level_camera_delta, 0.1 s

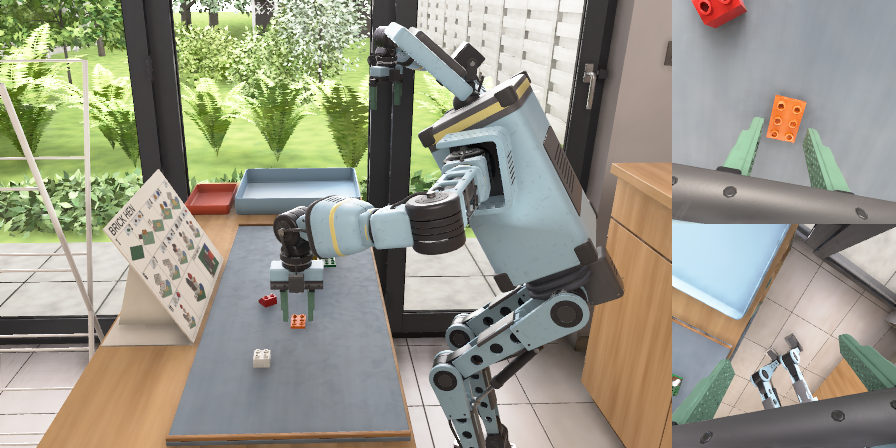R 164 335 1953, 0 100 0, 70 0 71, 110. L -83 651 1121, 0 100 0, 100 0 2, 43. Base. Camera 1446, 0 36 93, 100 0 0

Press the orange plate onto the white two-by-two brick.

R500500500 L500510500500500500500 B500500500
